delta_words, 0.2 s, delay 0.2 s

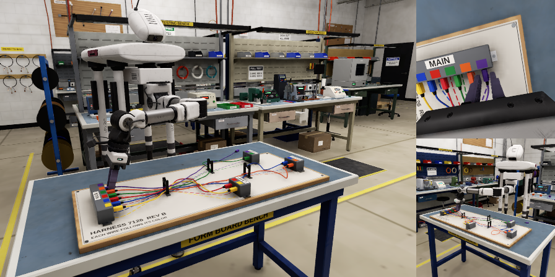R -337 382 863, -23 96 -13, -48 1 88, 21. Base. Camera 437, 0 25 97, 100 1 0

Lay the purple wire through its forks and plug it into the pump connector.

R up 28 away 1 tipaway 0
